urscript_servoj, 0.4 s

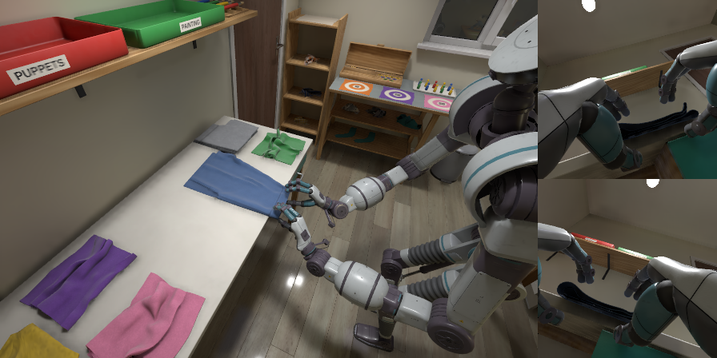R joints 31 29 -54 95 -119 -53 142, 637 -9 808, 93 33 -14, 16 -1 99, 63, tips 22 18 154, 30 98 154, 6 104 154. L joints 12 11 -12 95 -1 37 14, 639 105 803, 92 -36 -14, -16 -1 -99, 72, tips 22 -12 153, 30 -104 155, 6 -105 154. Torso joints 480. Base. Camera 438 768 1649, 27 -68 -68, -92 -40 4
servoj([0.5325, 0.5011, -0.9384, 1.6593, -2.0847, -0.9190, 2.4773]) # right
rq_move(120) # right
set_thumb([0.022, 0.018, 0.154]) # right
set_index([0.030, 0.098, 0.154]) # right
set_middle([0.006, 0.104, 0.154]) # right
servoj([0.2021, 0.1876, -0.2052, 1.6644, -0.0155, 0.6507, 0.2524]) # left
rq_move(100) # left
set_thumb([0.022, -0.012, 0.153]) # left
set_index([0.030, -0.104, 0.155]) # left
set_middle([0.006, -0.105, 0.154]) # left
set_torso([0.480])
set_base([0.000, 0.000, 0.0000])

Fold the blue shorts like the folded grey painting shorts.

servoj([0.5696, 0.4866, -0.9347, 1.6274, -2.0728, -0.9011, 2.4902]) # right
rq_move(130) # right
set_thumb([0.022, 0.019, 0.154]) # right
set_index([0.030, 0.096, 0.154]) # right
set_middle([0.006, 0.097, 0.154]) # right
servoj([0.2456, 0.1853, -0.2087, 1.6349, -0.0140, 0.6364, 0.2585]) # left
rq_move(128) # left
set_thumb([0.022, -0.020, 0.153]) # left
set_index([0.030, -0.095, 0.155]) # left
set_middle([0.006, -0.099, 0.154]) # left
set_base([0.000, 0.000, -0.0001])
